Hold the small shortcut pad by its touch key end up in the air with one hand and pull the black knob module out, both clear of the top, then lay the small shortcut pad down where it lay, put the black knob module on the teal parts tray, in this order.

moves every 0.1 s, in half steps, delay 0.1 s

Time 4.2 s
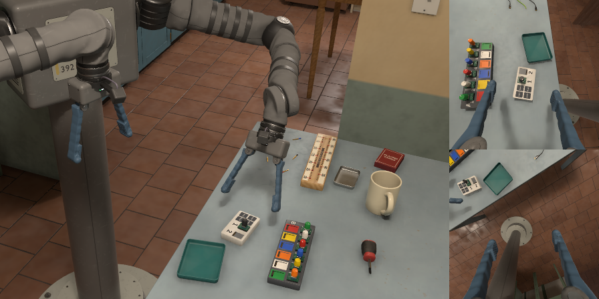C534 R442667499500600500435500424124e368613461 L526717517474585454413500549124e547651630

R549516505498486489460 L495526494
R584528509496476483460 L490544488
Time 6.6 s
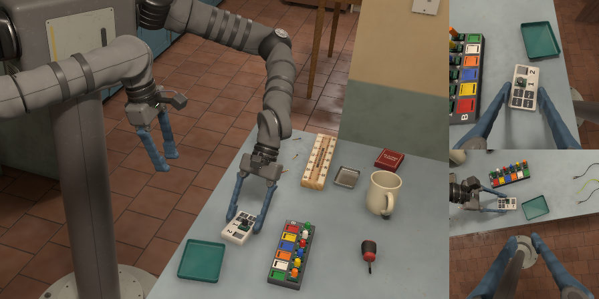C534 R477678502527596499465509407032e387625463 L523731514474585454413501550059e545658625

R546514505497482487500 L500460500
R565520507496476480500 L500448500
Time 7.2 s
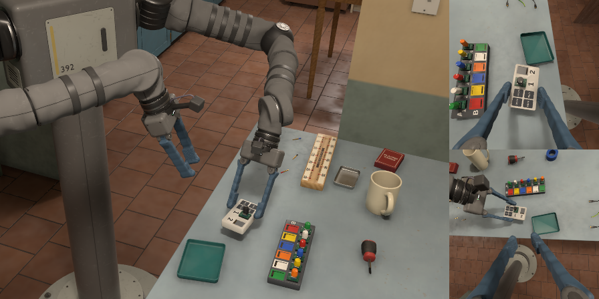C534 R492683504541591503486509401032e392631464 L523720514474585454413501550059e546654626

R589526511494466471500e522514510 L500458500
R589526511494466471500e523502509 L500462500
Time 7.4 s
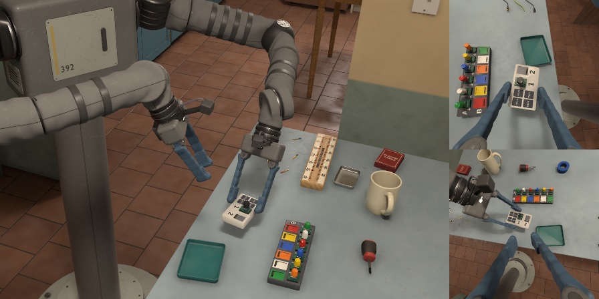C534 R500686505548587506497508400032e394635465 L523716514474585454413501550059e547652627

R586526513494466471500e529470512 L500472500
R580524513495468473500e536428517 L500480500
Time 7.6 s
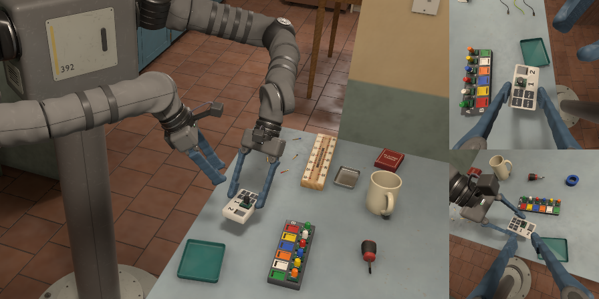C534 R508688506555583509508506401032e397635466 L523713514474585454413501550059e547650627

R563518509496474477500e538406520
R543510500497484484500e532412522
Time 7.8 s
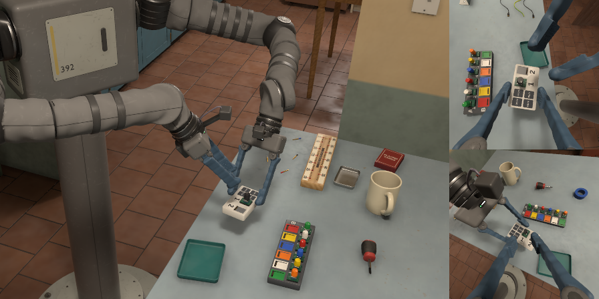C534 R516691507560579514519503402032e400630467 L523711514474585454413500550059e547650627

R522504494498492491500e519444516
Re509474508
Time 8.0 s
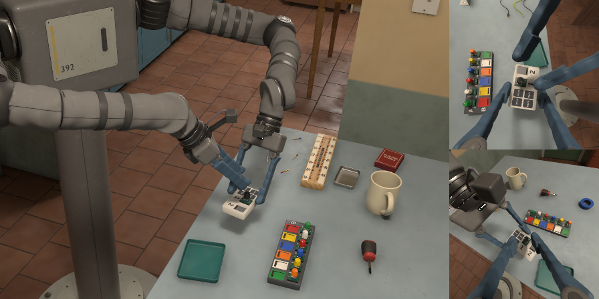C534 R521692508563575517525501403032e403622469 L523710514474585454413500550059e547649627

R502500499
hold
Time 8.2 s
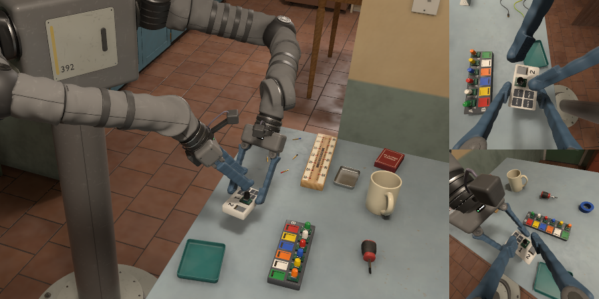C534 R522692507564575518527500404032e404618470 L523710514474585454413500550059e547649627

hold
hold
R500500500
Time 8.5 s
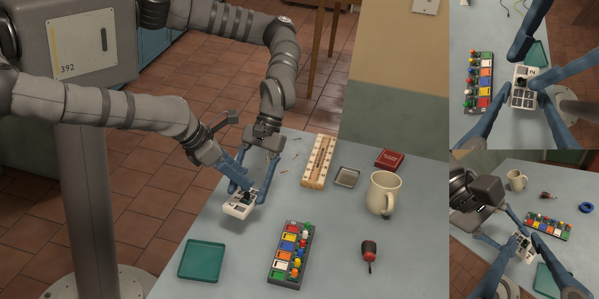C534 R522692507564575518527500404032e404618470 L523710514474585454413500550059e547649627

hold
L500498500
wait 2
R504510502
R508520503
R515536505502500499500
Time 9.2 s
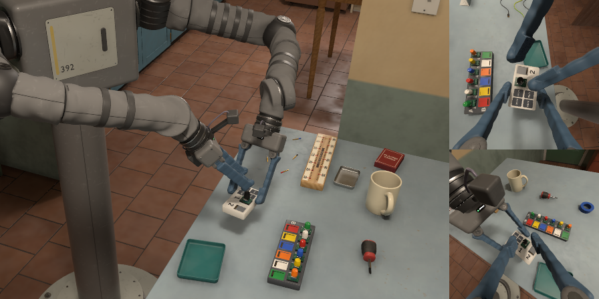C534 R522692507564575518527500404032e405619470 L523710514474585454413500550059e547649627

R518544506
R517546504
